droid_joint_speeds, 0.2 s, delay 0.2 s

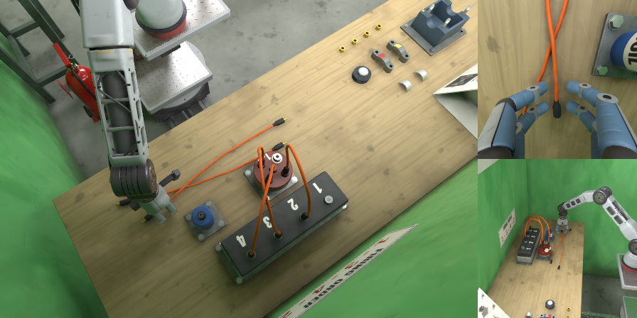R joints 30 47 82 -2 50 -35, 857 -336 31, 0 -3 -100, 99 11 0, 28, tips 18 -22 146, 18 22 146, -18 22 147, -18 -22 146. Torso joints 394. Base. Camera 1145 -248 926, -29 18 -94, 56 83 -2

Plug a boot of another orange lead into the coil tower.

[0.00, 0.03, 0.03, 0.00, -0.06, 0.00, 0.86, 0.000, 0.008, 0.000, 0.000, -0.010, 0.000, 0.000, -0.007, 0.000, 0.000, 0.008, 0.000, 0.000, 0.000, 0.000, 0.00]
